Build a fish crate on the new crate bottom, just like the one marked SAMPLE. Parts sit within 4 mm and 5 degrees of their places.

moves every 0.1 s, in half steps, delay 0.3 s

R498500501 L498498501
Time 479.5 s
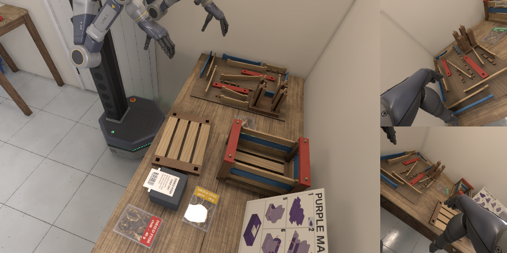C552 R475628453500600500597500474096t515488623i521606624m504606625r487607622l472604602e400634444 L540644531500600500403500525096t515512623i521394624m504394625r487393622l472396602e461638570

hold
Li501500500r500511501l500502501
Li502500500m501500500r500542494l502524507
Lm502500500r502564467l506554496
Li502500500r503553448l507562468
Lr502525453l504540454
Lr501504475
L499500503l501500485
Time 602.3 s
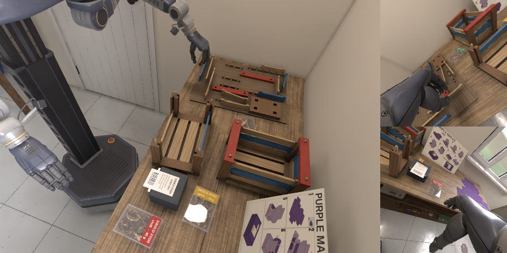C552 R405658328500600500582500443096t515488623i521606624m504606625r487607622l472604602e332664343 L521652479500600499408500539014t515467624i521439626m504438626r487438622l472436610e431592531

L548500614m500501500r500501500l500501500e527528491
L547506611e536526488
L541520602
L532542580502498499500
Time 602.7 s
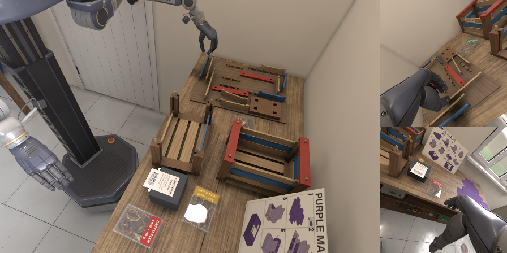C552 R405658328500600500582500443096t515488623i521606624m504606625r487607622l472604602e332664344 L532653504500600499408500539014t515467624i521439626m504438626r487438622l472436610e434599530

L522560556
L512568534
L504568516e512534487
L500566504e506528489
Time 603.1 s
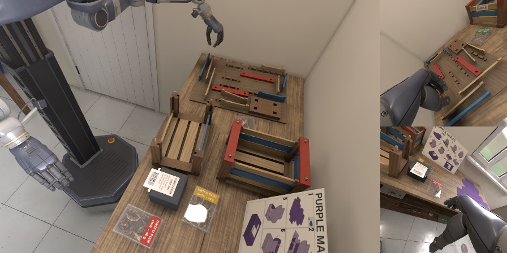C552 R405657328500600500582500443096t515488623i521606624m504606625r487607622l472604602e332664343 L541660524499600499408500539013t515467624i521439626m504439625r487439622l472437610e443607526

L498562501
L496558500
L497550499
L497528499
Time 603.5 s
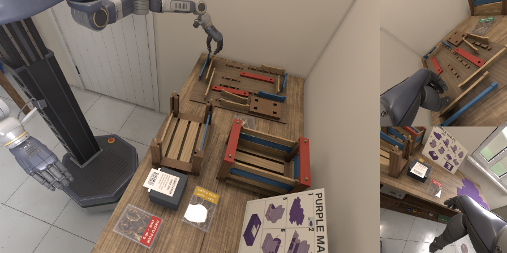C552 R405657328500600500582500443096t515488623i521606624m504606625r487607622l472604602e332664344 L542675527500600499408500538013t515467624i521439626m504439625r487439622l472437610e445614523

L498506501
hold
hold
hold
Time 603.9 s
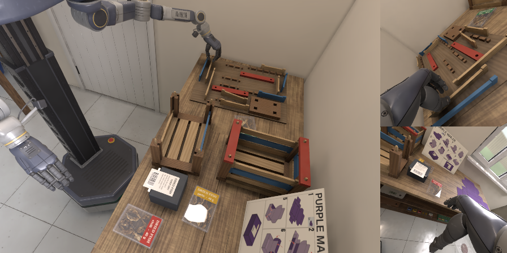C552 R405657328500600500582500443096t515488623i521606624m504606625r487607622l472604602e332664344 L542684527500600500408500538013t515467624i521439626m504439625r487439622l472437610e446618521

hold
hold
L497496499
hold
L497496499
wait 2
